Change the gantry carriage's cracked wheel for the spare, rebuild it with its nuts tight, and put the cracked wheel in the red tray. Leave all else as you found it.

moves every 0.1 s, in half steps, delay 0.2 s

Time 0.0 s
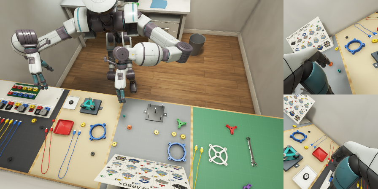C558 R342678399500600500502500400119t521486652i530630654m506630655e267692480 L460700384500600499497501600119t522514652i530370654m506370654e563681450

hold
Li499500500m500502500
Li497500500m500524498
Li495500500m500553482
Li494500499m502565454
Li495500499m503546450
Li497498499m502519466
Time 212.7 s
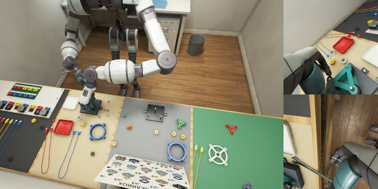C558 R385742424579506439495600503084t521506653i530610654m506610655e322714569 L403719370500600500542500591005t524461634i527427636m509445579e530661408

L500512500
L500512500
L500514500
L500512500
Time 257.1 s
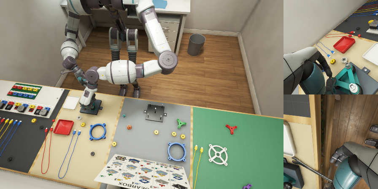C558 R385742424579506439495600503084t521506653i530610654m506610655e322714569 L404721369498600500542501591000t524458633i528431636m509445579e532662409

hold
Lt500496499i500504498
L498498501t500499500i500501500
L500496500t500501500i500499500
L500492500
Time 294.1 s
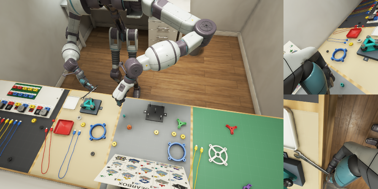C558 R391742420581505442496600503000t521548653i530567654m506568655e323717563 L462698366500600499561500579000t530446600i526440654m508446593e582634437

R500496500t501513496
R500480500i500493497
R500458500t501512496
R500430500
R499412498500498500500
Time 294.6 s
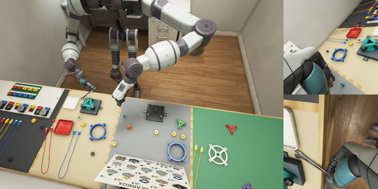C558 R391741420581506442496600503000t521548653i529567654m506567654e323717563 L462698366500600499561500579000t530446600i526440654m508446593e582634437

R497408497502492499500t501513496i500490496
R495418497502484499500t501515495i500489496
R491444495502474499500
R487470493504468499500m501495498
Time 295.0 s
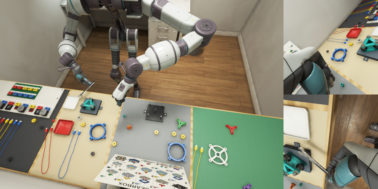C558 R391724420582506443496600504000t522548653i530569654m506566654e318715559 L462698366500600499561500579000t530446600i526440654m508446593e582634437

R485488491506462498500
R485492491504456499500
R485494491506454501500
R484492490506454501500
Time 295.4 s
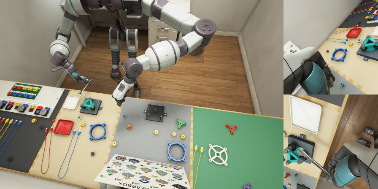C558 R389716420592507461495600506000t522548653i530569654m506567654e307710547 L462698366501600499561500579000t530446600i526440654m508446593e581634437

R485492491506456501500
R485492491506456501500
R488494492505456503500
R490494490505458503500
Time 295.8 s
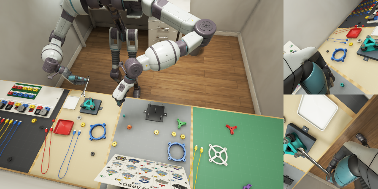C558 R386715420599508492492599508000t522548653i530569655m506566654e301705530 L462698366501600499561500579000t530446600i526440654m508446593e581634437

R494496492504464502500
R495500494503474500500e496484447
R499514493501484502500e487478464
R502524490500492503500e491486476
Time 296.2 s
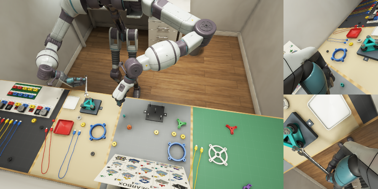C558 R384714419597509521488599510000t522548653i530569654m506566654e300703514 L462698365501600499561500579000t530446600i526440654m508446593e581634437

R504520492e501498489
Re503502497
hold
Rt499512496i499490496
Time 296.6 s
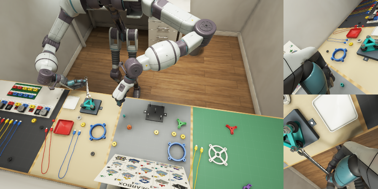C558 R384717418595510529487599509000t522548653i530569655m506566654e299700509 L462698366501600499561500579000t530446600i526440654m508446593e582634437

Rt499509497i499492497m500496498
R499492498500496500500
R497488497500494500500
R497490497t499510497i500491497
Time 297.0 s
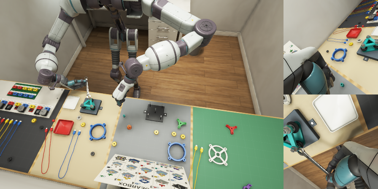C558 R384717418595510528487599509000t522548653i530569654m506566654e299700509 L462698366500600499561500579000t530446600i526440654m508446593e582634437

R499496498499498498500t499512496i500490496m500495497
Rt500514495i500489496
Rt499510497i499492497m500496498
hold
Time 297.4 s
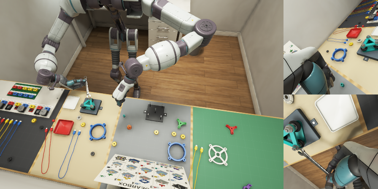C558 R383715417594510531487599509000t522548653i530568654m506566654e299700507 L462698365500600499561500579000t530446600i526440654m508446593e582634437

R500504500496502498500
R498508501490502498500i500492497
R498508501
hold
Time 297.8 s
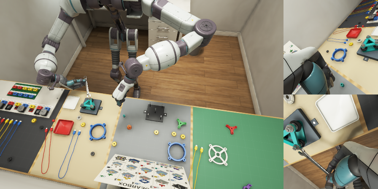C558 R383715417595510531487599508000t522548653i529569654m506566654e299700507 L462698366500600499561500579000t530446600i526440654m508446593e582634437

hold
hold
R503500500500502500500
R506500498
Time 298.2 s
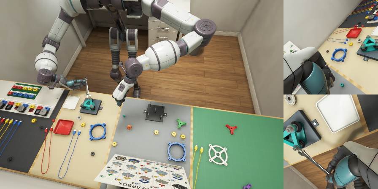C558 R383716417595510530488599504000t522548653i530569654m506566654e299700509 L462698366500600499561500579000t530446600i526440654m508446593e582634437

R508498494500504500500i500491497
R510498490i500492497
R508500491t499511496i500491496
R507502489t499510497i499492497
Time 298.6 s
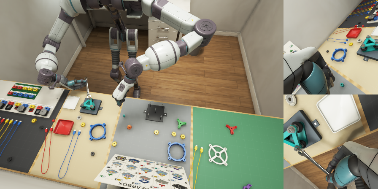C558 R384716417595510528488599505000t522548653i530569655m506566654e299701509 L462698366500600499561500579000t530446600i526440654m508446593e582634437

R507502489t499512496i499491497m500495498
R507502489t499513495i499490496
R505500491t500514495i500488495m501494497
R504500492t500514495
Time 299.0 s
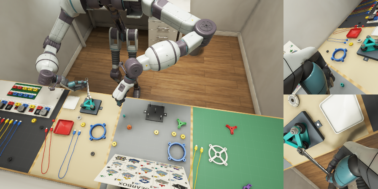C558 R386717415595510528488599505000t522548653i530569654m505566654e301702507 L462698366501600499561500579000t530446600i526440654m508446593e582634437

Ri500489496
hold
hold
hold
hold
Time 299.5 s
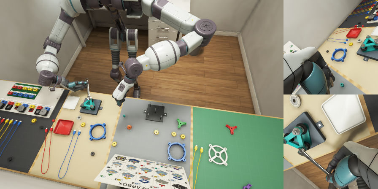C558 R386717413595510528488599505000t522548653i530568654m506566654e302702505 L462698366500600499561500579000t530446600i526440654m508446593e581634437

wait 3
R507500502500508500500t500517494i499487495m500494497
R513500507500516500500t501521492i499485494m500492496
R522500511500524500500t501522492i499484494
R527500511499528498500
R532500510500530500500i500484493
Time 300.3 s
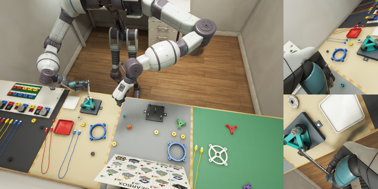C558 R388717414597510521488599506000t521548653i530568654m506566654e301702508 L462698366500600499561500579000t530446600i526440654m508446593e582634437

R532500510500532500500
R535500508500532500500
R535500505500530500500
R534498504500530500500
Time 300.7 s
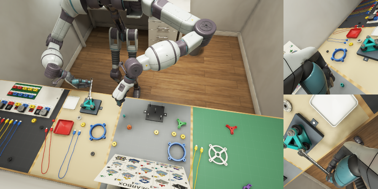C558 R394717415599510500490599508000t522548653i531568654m506565654e301704518 L462698366500600499561500579000t530446600i526440654m508446593e582634437

R534500501499530498500
R531500500499526498500
R524500498500518500500
R514500499500510500500
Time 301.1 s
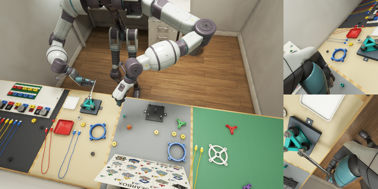C558 R400717415597510479492599509000t522548653i531568654m506565653e303707526 L462698366500600499561500579000t530446600i526440654m508446593e582634437

R509500498
hold
hold
R500500497500492500500t500521492i498486494m501493497
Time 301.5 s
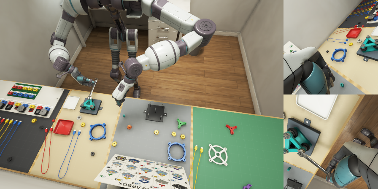C558 R401717415596510473493599510000t522548653i531568654m506565653e304708529 L462698366501600499561500579000t530446600i526440654m508446593e581634437

R493500498500484500500t500519493i498487495m501494497
R490500498500482500500t500518494
R489500499500486500500t500516494i500488495m500494497
R490500500500492500500
